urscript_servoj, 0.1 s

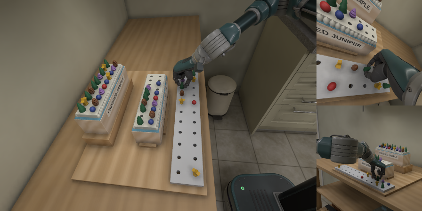R joints 100 84 -113 119 -132 65 -105, 485 -379 48, 1 -1 -100, 88 -47 1, 5, tips 15 32 124, 15 61 125, 6 44 73, -10 40 65, -21 39 59. Torso joints 667. Camera 549 145 518, 7 -66 -75, -100 1 -10
servoj([1.7502, 1.4646, -1.9681, 2.0710, -2.3095, 1.1317, -1.8272])
rq_move(241)
set_thumb([0.015, 0.032, 0.124])
set_index([0.015, 0.061, 0.125])
set_middle([0.006, 0.044, 0.073])
set_ring([-0.010, 0.040, 0.065])
set_little([-0.021, 0.039, 0.059])
set_torso([0.667])

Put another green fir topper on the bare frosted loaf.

servoj([1.7563, 1.4681, -1.9606, 2.0739, -2.2997, 1.1406, -1.8367])
rq_move(255)
set_thumb([0.015, 0.039, 0.123])
set_index([0.016, 0.056, 0.123])
set_middle([0.006, 0.044, 0.070])
set_ring([-0.010, 0.040, 0.062])
set_little([-0.020, 0.039, 0.056])
